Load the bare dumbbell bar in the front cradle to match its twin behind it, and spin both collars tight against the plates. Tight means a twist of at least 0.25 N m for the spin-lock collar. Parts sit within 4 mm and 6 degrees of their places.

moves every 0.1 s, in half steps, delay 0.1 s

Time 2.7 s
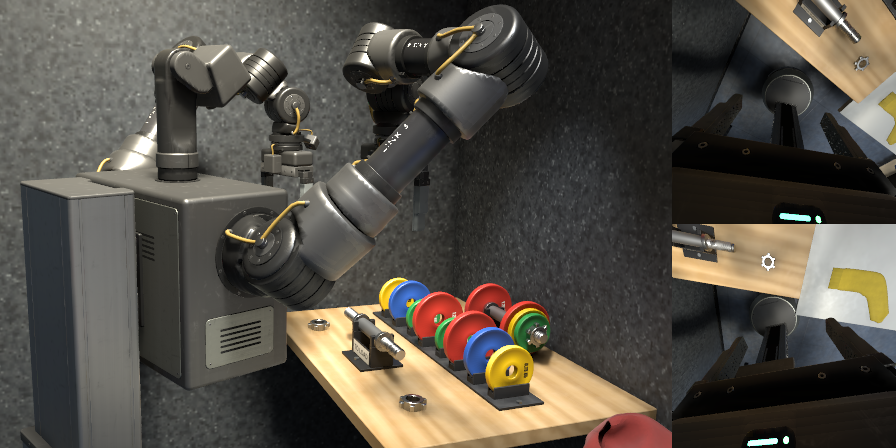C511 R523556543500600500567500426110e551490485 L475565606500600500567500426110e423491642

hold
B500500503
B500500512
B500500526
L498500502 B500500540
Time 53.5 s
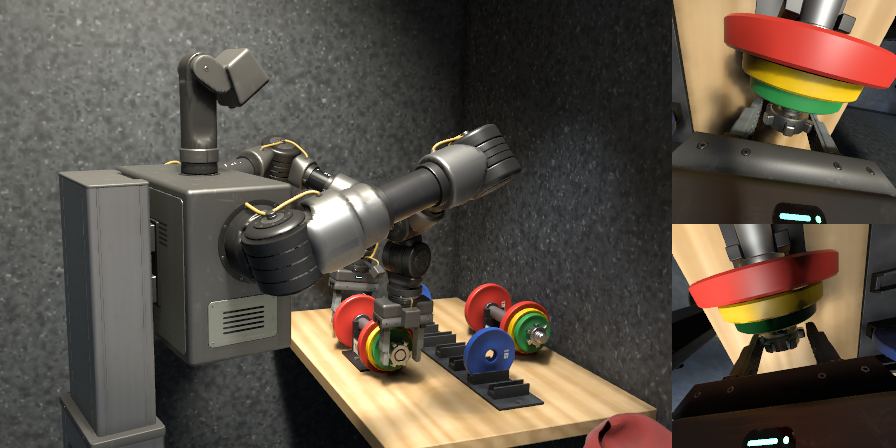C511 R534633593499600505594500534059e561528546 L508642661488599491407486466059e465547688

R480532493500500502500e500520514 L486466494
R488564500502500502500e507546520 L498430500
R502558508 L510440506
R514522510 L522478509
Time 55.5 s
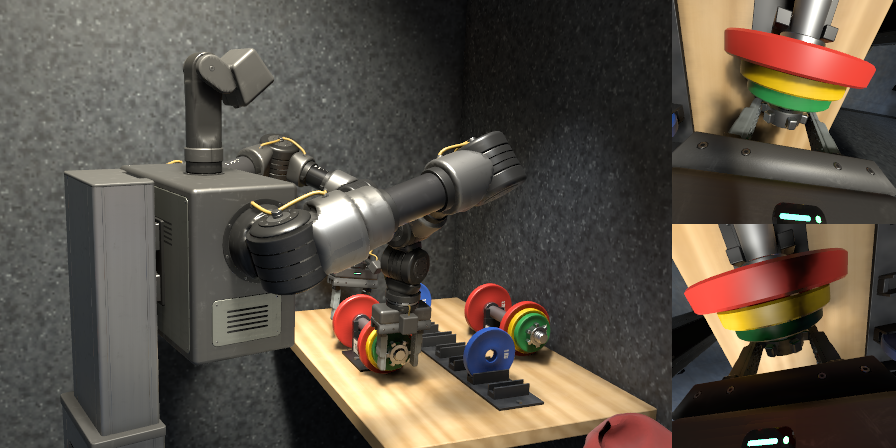C511 R533642594497600508594500534059e562535548 L509634660490599488407486466059e463542689

R518466508 L514534502498498500500
R512434500e495442474 L504568494496498498500
R496442492 L490560488
R482478490 L480520489
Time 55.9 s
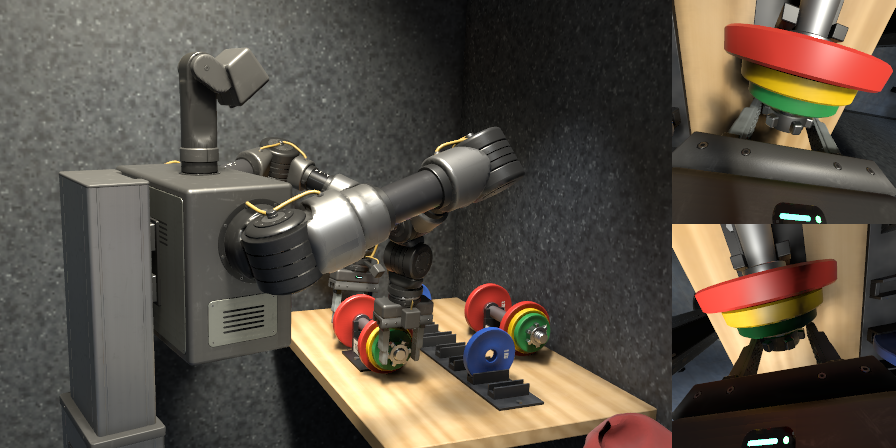C511 R534633595497600509594500535059e562528545 L509642660490599486407486466059e464548689

R478532495502500500500 L486466492
R484568502 L496432502e488450498
R500558508502498502500 L506440508
R512522510 L512470510
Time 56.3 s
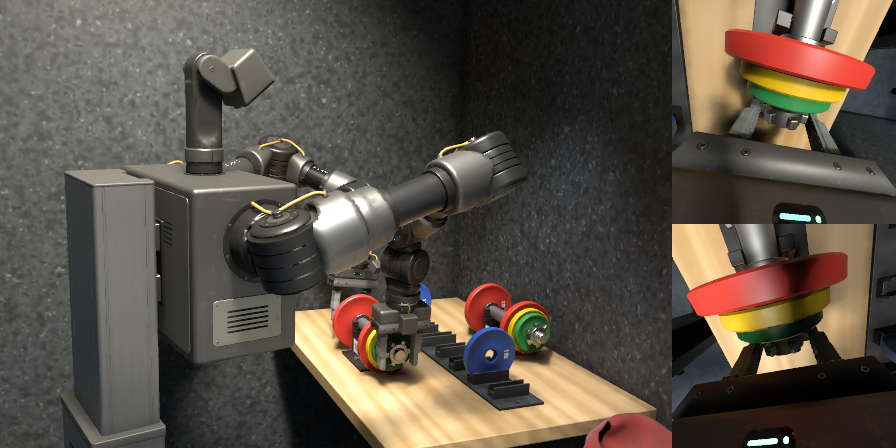C511 R533642595497599510594500534059e563535547 L509634660490599486407486466059e462542689

R518466508 L510496508
R510434500
R498442494e492450482
R486472490e492470494
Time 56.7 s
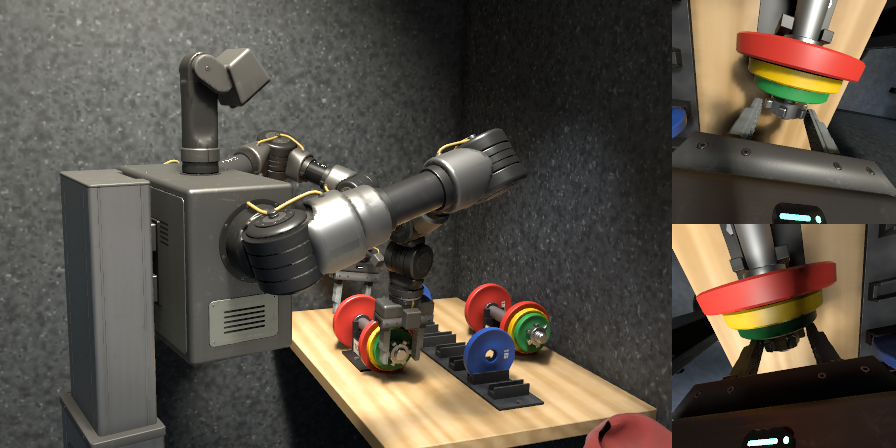C511 R534633595496599510594500535059e562529544 L510633661490599486407486466059e463542688

R486496490 L506500500
hold
hold
hold
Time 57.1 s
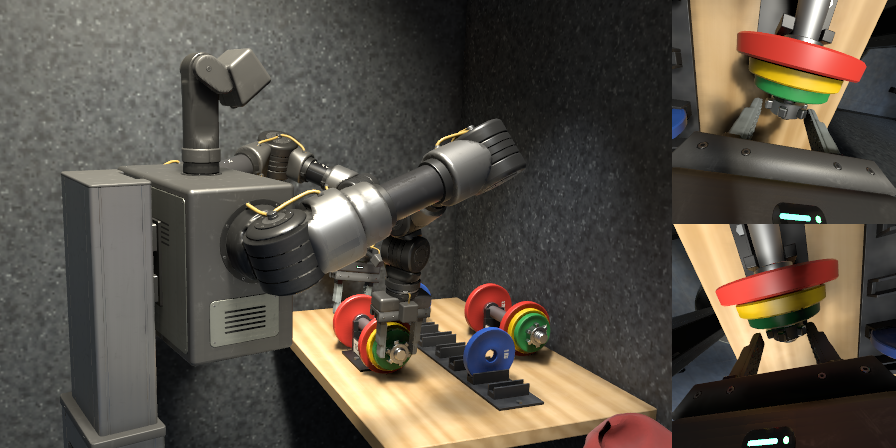C511 R532632594497599510594500535059e562528544 L510633661490598486407485466059e463542688

R494502498 L508536492498500498500
R492502498502500502500 L506568486
L492562482498500498500
R496508502 L480520485
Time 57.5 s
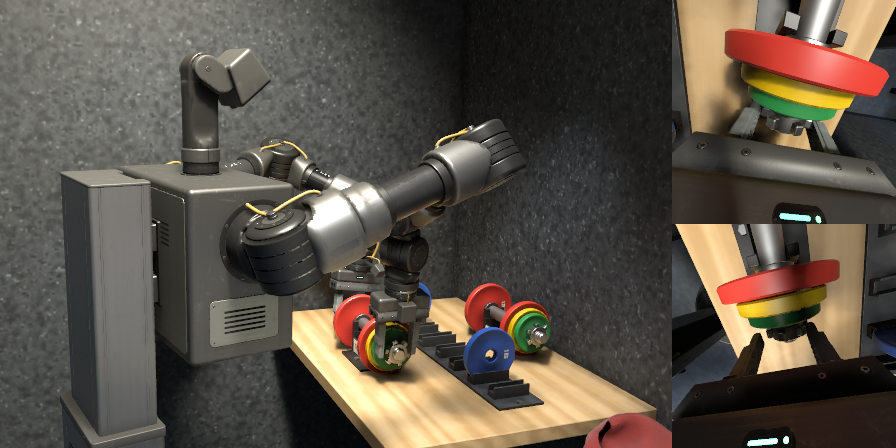C511 R532632594496599511594500535059e562528544 L510642659490598485407485466059e464548689

R492538504 L482464494
R490566508 L492432504
R500560510 L510440512
R512524510 L518478512
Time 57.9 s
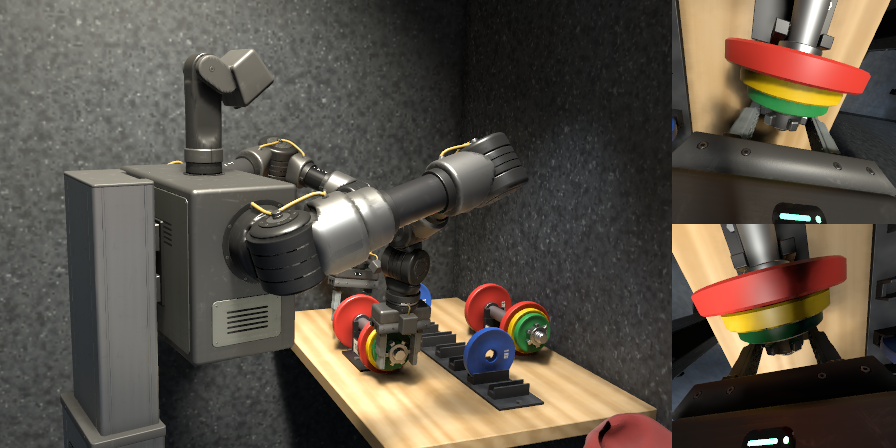C511 R533642595496599511594500534059e563536547 L510634659491598485407486466059e462543690

R516466506e502472484 L516532502498498498500e518518492
R510434496e495446476 L506568492496498498500
R494442492e494452482 L490558484
R482480488e496480496 L482520484
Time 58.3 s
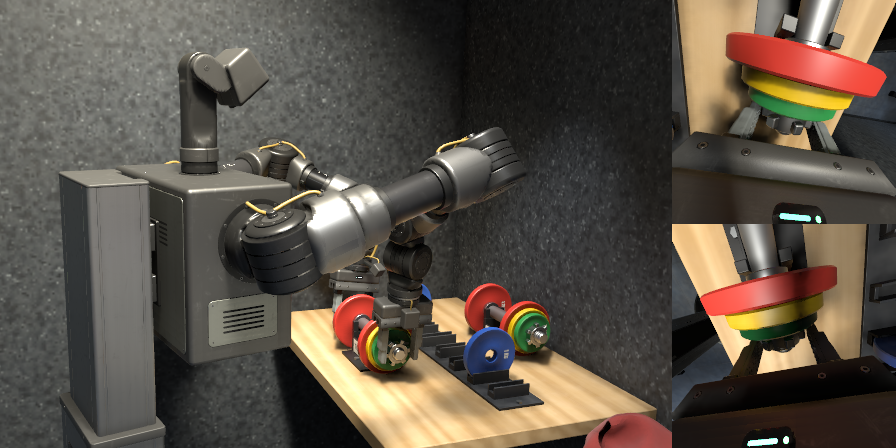C511 R533633596496599511594500535059e562529544 L509642658491598483407486466059e463548689

R478534495502500502500e500524514 L486466494
R484566504 L494432504
R496560510502500502500 L510438512
R510520512 L518478512
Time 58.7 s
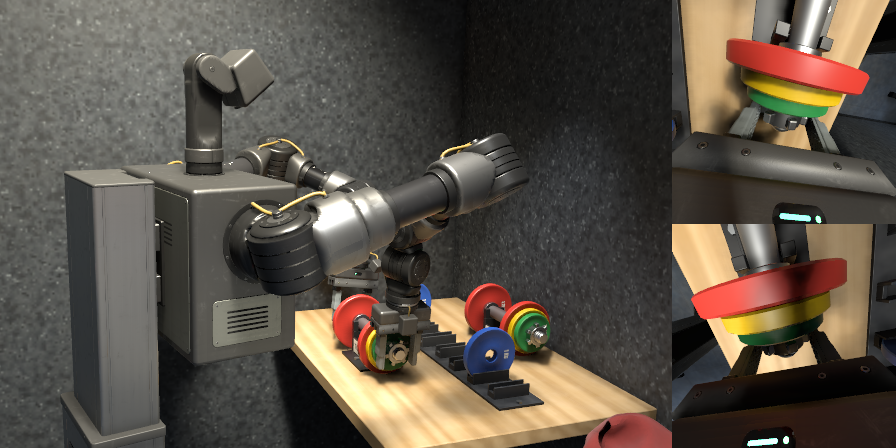C511 R532641596496599513594500534060e563536546 L510634659491598483407486466059e461543690

R516468506 L514534502
R512436496 L506568492498500498500
R496444490 L492560486
R482480488e492478500 L482520484
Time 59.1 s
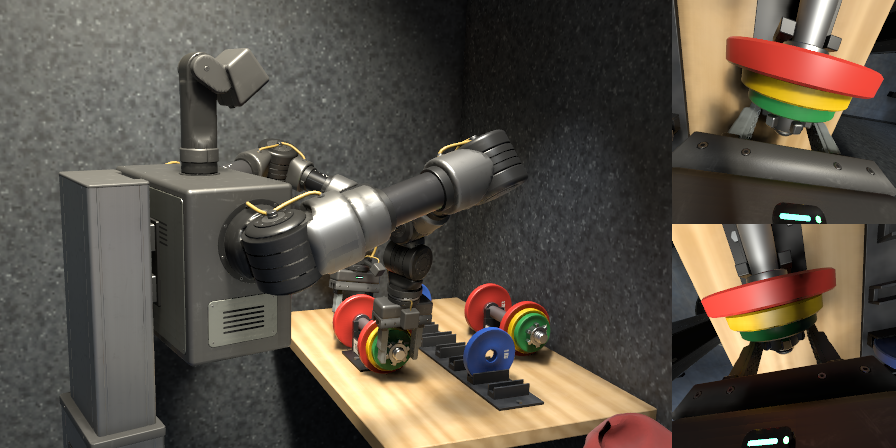C511 R533633596496599513594499534059e563530543 L510642658491598482407486466059e463549689

R478534495e497520520 L486466494
R482566504e501550530 L496432504
R496558510500498502500e505552522 L510440512
R512520512e504520504 L518478514
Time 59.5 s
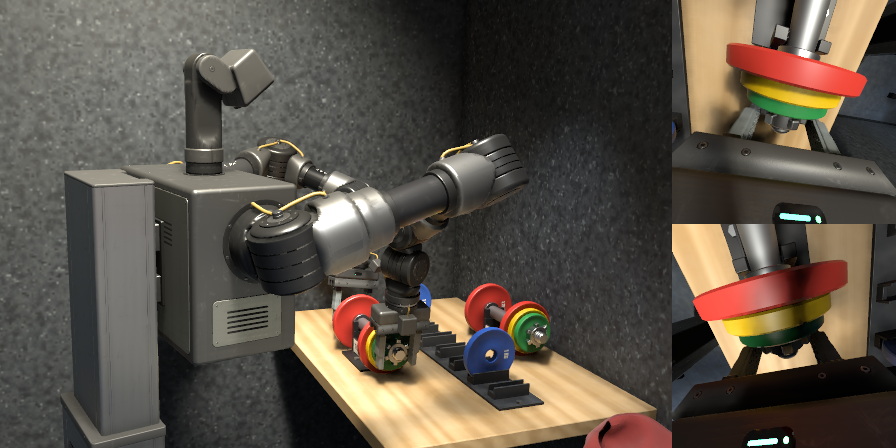C511 R532641596496599513594500534059e563536546 L510634658492598482407486466059e461543690

R516468506 L514532504
R512436496 L506568492
R496444490 L490558484
R480480489 L482520484
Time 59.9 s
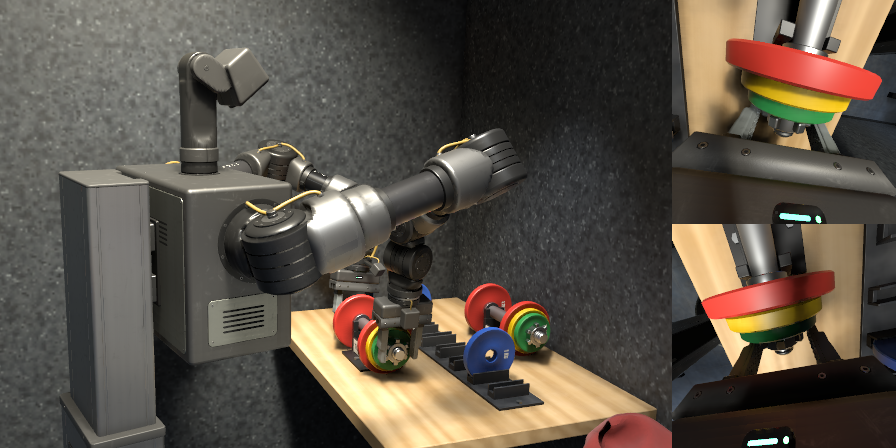C511 R533633596495599513594500535059e563530543 L510642657492598482407486466059e463549689

R478532495 L486466496e482470506
R482566504 L494432506
R496558512 L508440512
R512520514e502516506 L518478512
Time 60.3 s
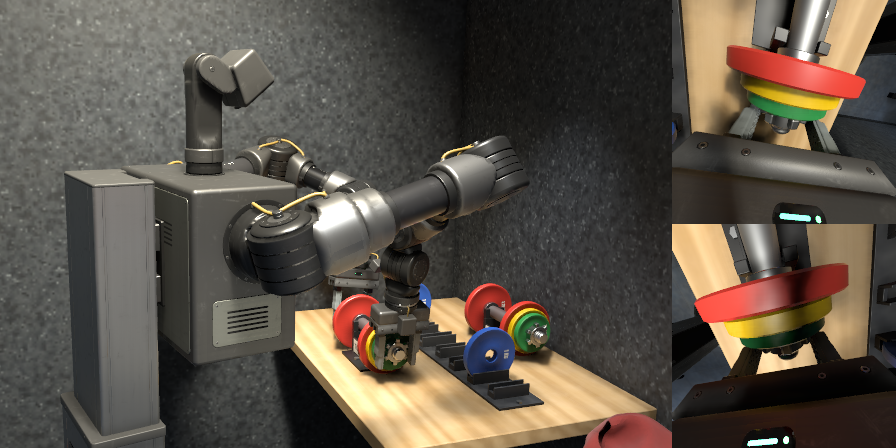C511 R532641597496599513594500534059e563536546 L510634658492598482407486466059e461543690

R514468506e498472488 L516534502
R512436496e495444476 L506568490
R498442490 L490560484
R482478488 L480520485
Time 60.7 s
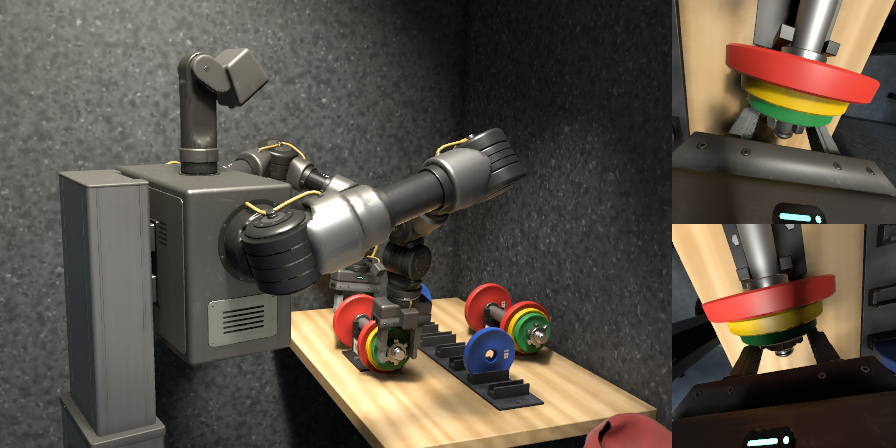C511 R533633597495599513594500535059e562529544 L510642656492598482407486466059e464548689

R478534495 L486466496
R486566506 L494432506
R496558510 L510442512
R508520512 L518478514
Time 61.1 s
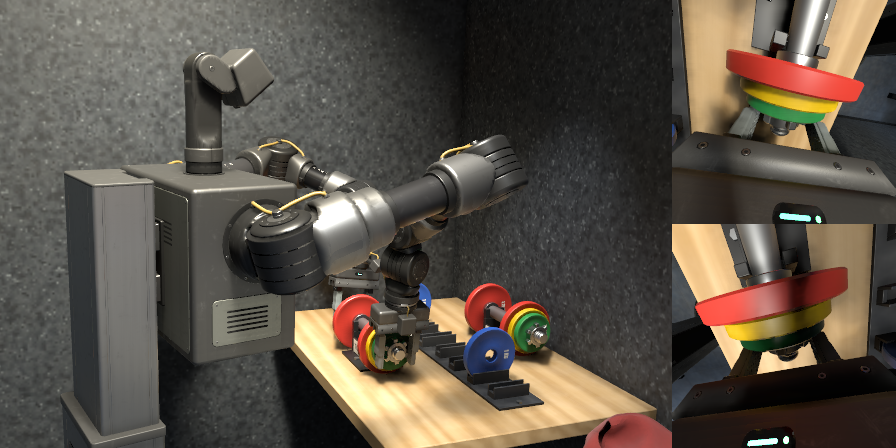C511 R532641597495599513594500534059e563536547 L510634657492598482407486466059e462543690

R514468504 L514532504
R512436494e495448476 L502568494
R498444490e493448480 L488560486
R484478490 L482520486
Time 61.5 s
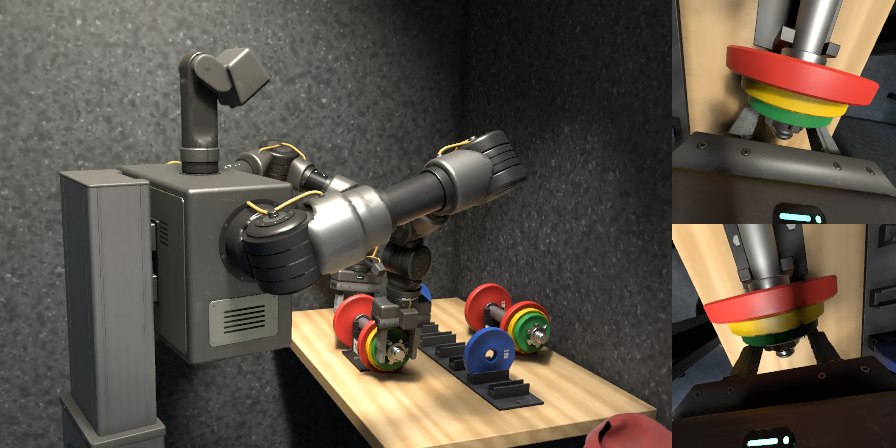C511 R533633597495599513594500535059e562530544 L510642656491598482407486466059e464549689

R482532494 L488464498
R486566502 L496432506e486450500
R498558508 L502438510
R510524508 L506470508
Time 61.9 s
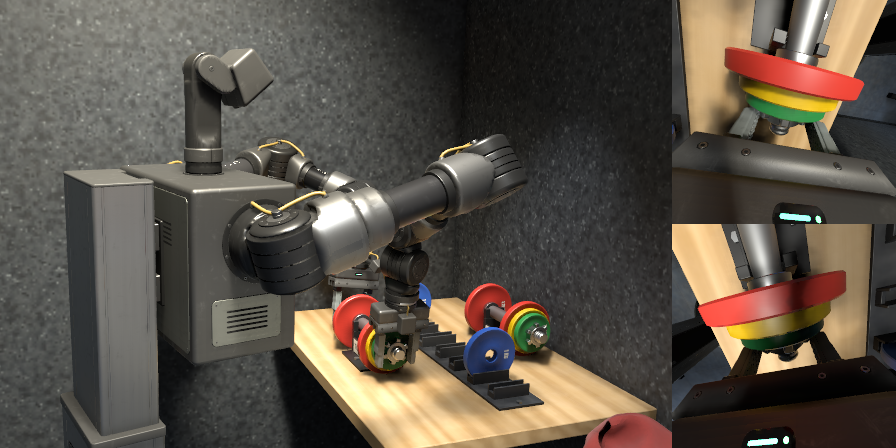C511 R532642598496599513594500534059e563536547 L510634657492598482407486466059e462543690

R514468504 L504494504
R510434494e497446474 L504500502
R502440492e495448478
R494470490
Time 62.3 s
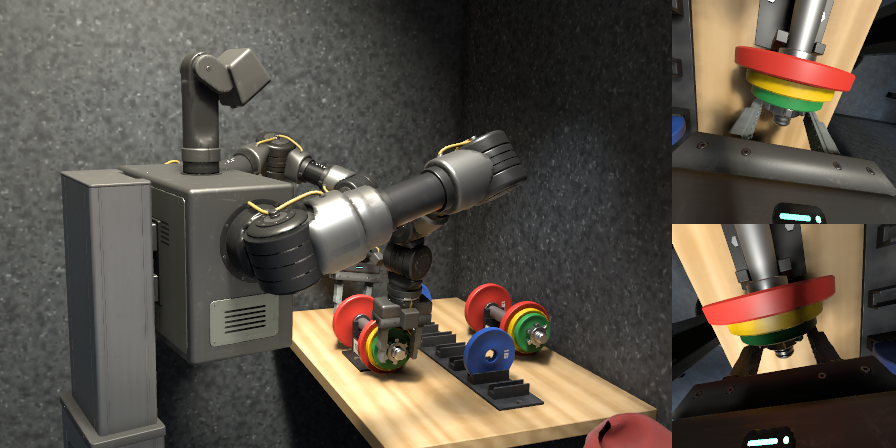C511 R533633597495599513594500535059e563529544 L510633658492598482407486466059e462542689

R492494494
R496500500
hold
hold
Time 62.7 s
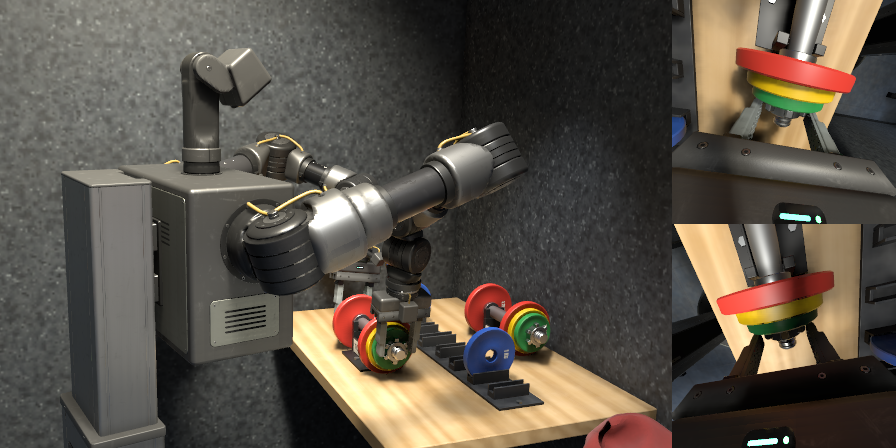C511 R532633597495599513594500535059e562529544 L511633658492598482407486466059e462542689

hold
R498518502492500504507 L500518500510500492507
R498534504486500506487 L498534500518500484487
R498532504488500506500 L498532498516502486500
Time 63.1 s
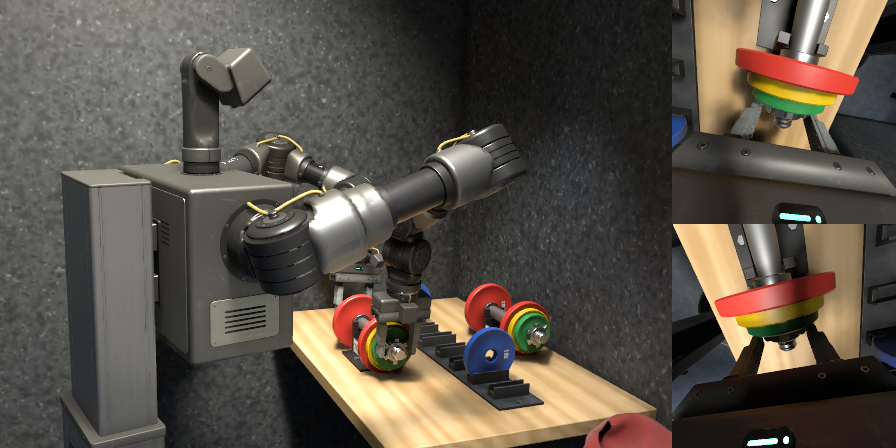C511 R532636597493599509594504535059e562532546 L511636658497599488406492465066e461544690

hold
hold
R496506500498500504500
R494506498491500522500
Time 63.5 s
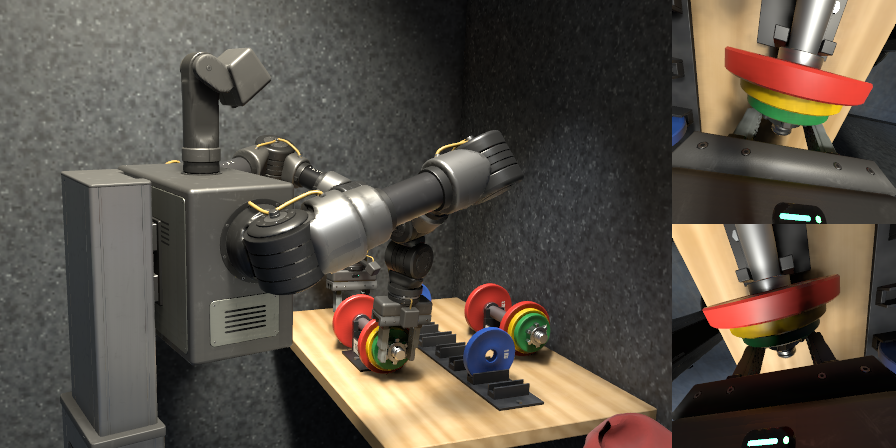C511 R532636597492599507594505534053e562532547 L510638658499600490406496466053e461545690

R490506496483500542490 L500500498500500498490
R486504496478500559500
R484502494476500565500e514552500 L500500498
R484498494476500565490 L502500500506500486500
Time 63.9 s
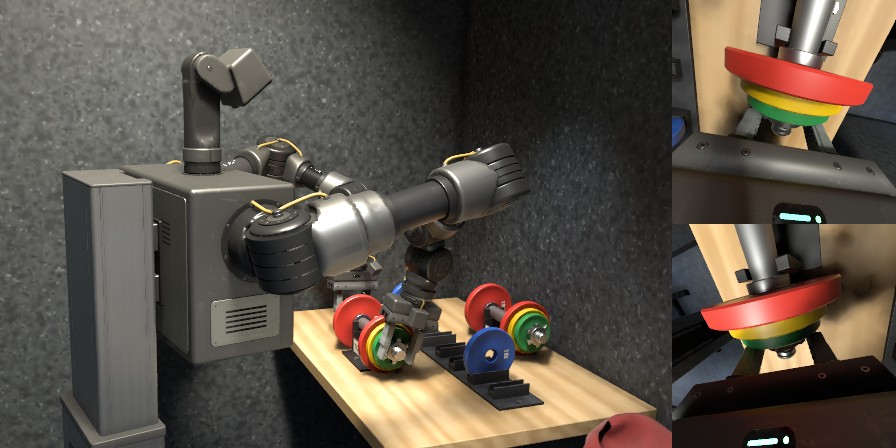C511 R531637597463593495587537532056e565539545 L510638658497599490406494465053e462544690

R486494496478500561490 L504500500507500478500
R490490498485500542500 L504500500509500474500
R494490500 L504498500509500474490
L502496500509502478490
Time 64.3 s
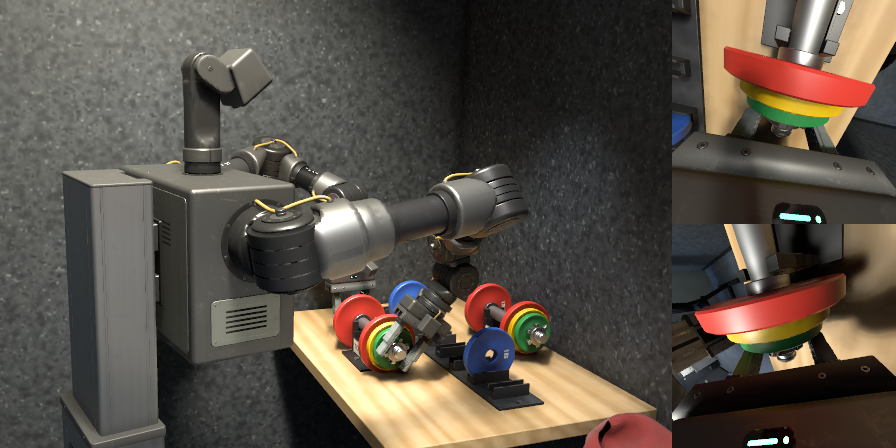C511 R530637596441579486575561528056e565546548 L511638658509599494407506465056e458545692

hold
hold
L498498498
hold
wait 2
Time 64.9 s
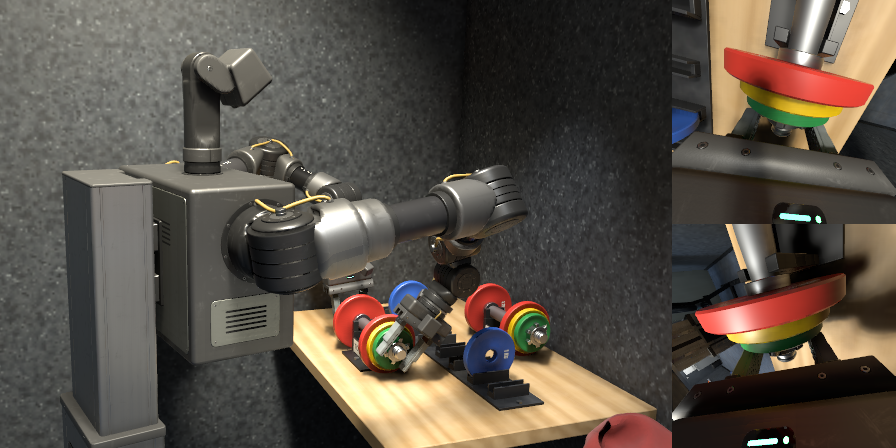C511 R529637596440579486574561528056e565546548 L512638658513599496407510466055e457545693

R498492500498502506519 L498498498502500496519
hold
hold
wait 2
L500500500500500498500
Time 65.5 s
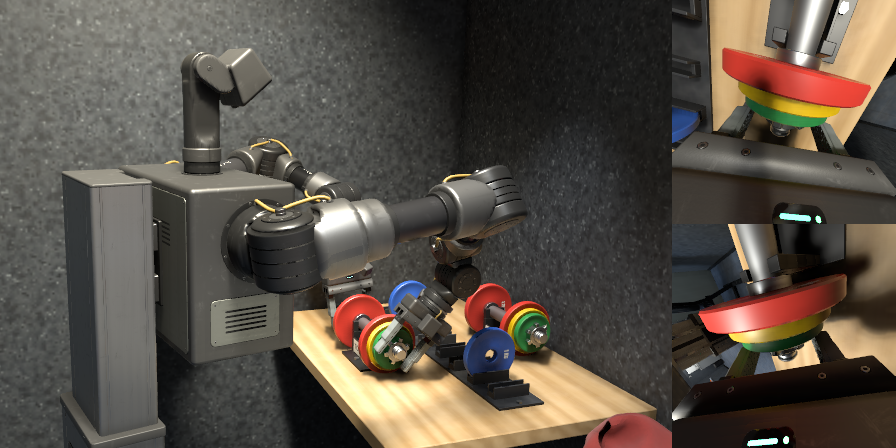C511 R529636596439578486573562527075e565546548 L511638658514599496407512466074e456545693

R506492502502500496500 L500488502498500502500
R518472504506500486500 L498466502496500510500
R530446505509498472515 L496436504496500516515
R536424505511498462500 L496414504497500522500
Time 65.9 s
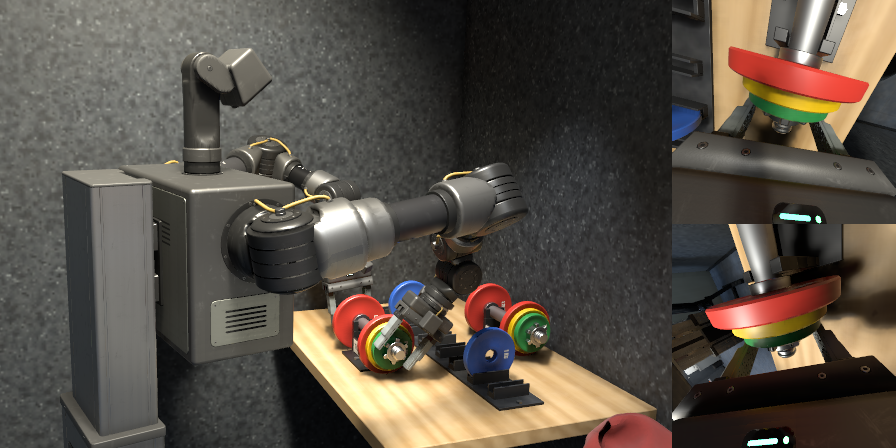C511 R531633597443581488577558528075e565541546 L511634658510599495406508466074e456541692

R534412503511498460500e479394479 L502402506497500524500e523418461
R526402501507498464500 L510400510499500522500e527404451
R518400496503498468500 L516398512501500520500e528398439
R512400494503498472500 L516400512501502520500e528408435
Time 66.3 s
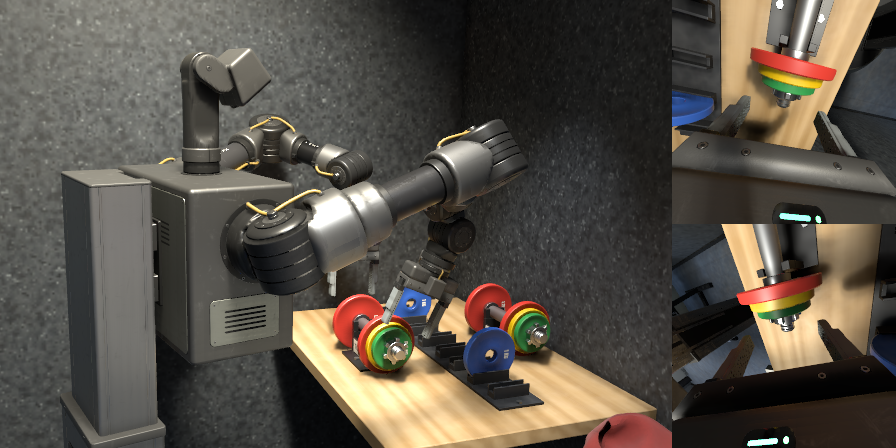C511 R538615597466594493588535532090e560520542 L512615660496600493406494466089e461524684

R508408494501498474500 L516408512500502518500e528422435
R506422496501498480500 L514424510502500514500e526436439
R504448498500498486500 L510450508502500508500e519454451
L506476506
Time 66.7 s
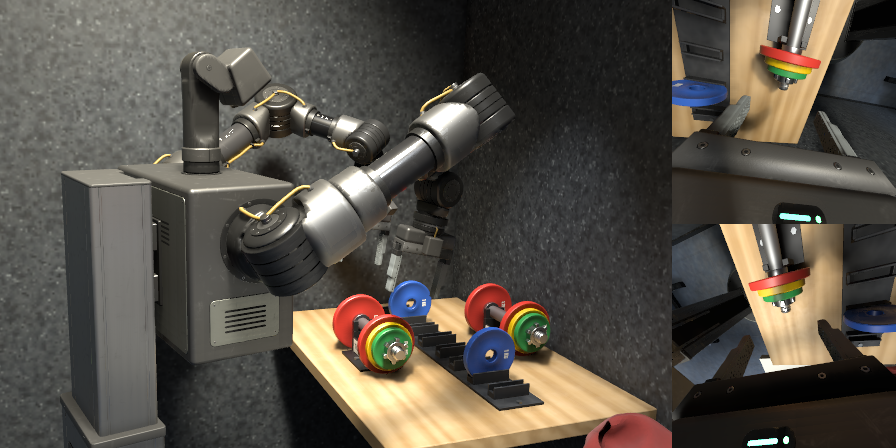C511 R539598596482598494592519534090e553507539 L515598662485599494407484466089e465511672

R500494500 L502494502500500502500
R500500500500500500500
R500500500
hold
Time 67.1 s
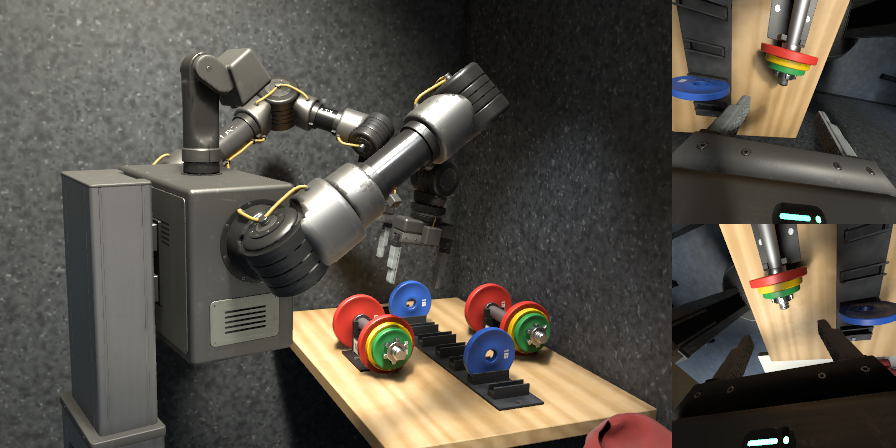C511 R539597596484598494592518534090e552506539 L515597662484598494408482466089e466510671

hold
hold
hold
hold
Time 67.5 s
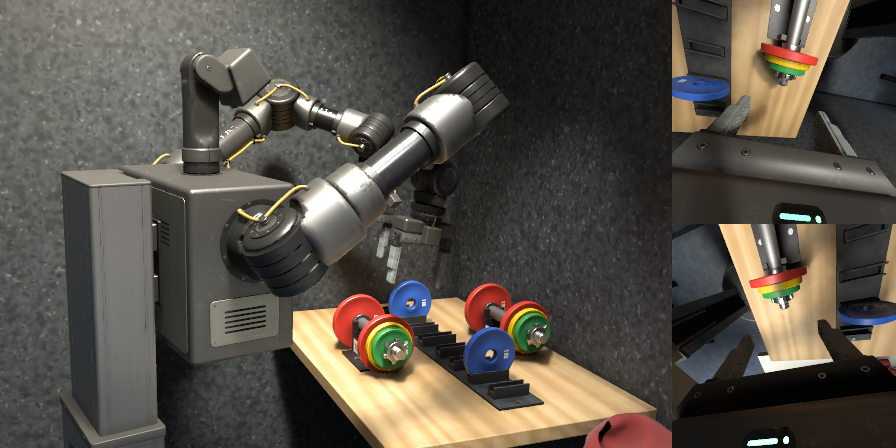C511 R539597596484598494592517534090e552506539 L515597662484598494408483466089e466510671

L500500500
hold
hold
hold
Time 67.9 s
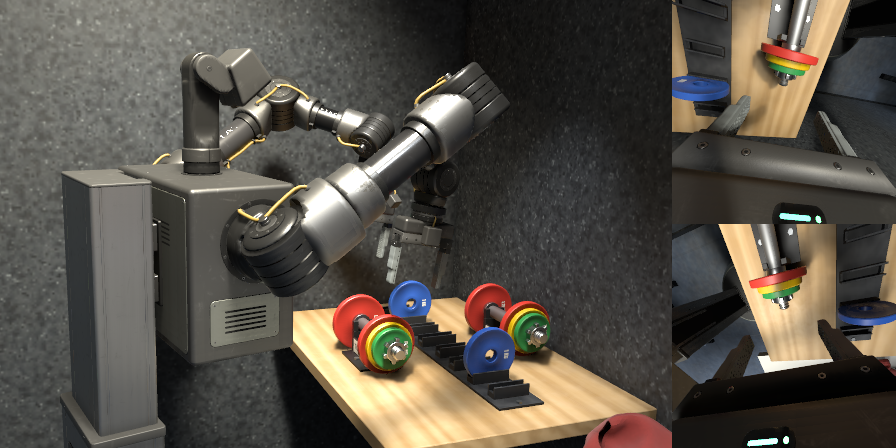C511 R539597596484598494592518534090e552506539 L515597662484598494408483466089e466510671

hold
hold
hold
hold
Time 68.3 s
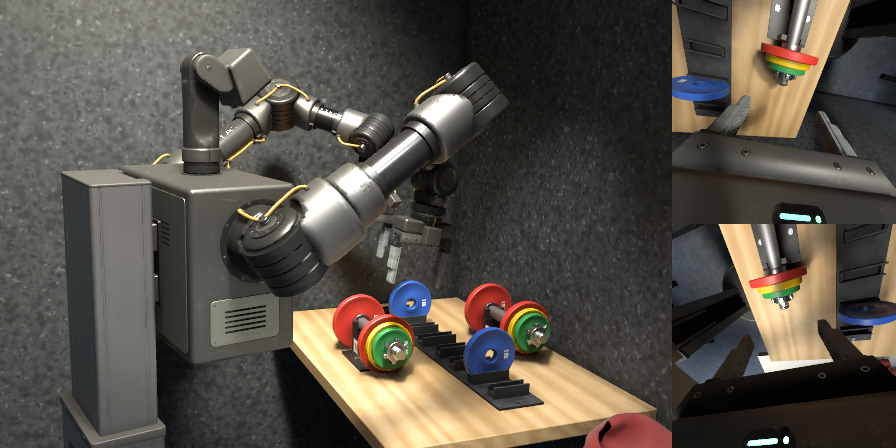C511 R539597596484598494592518534090e552506539 L515597662484598494408483466089e466510671

done
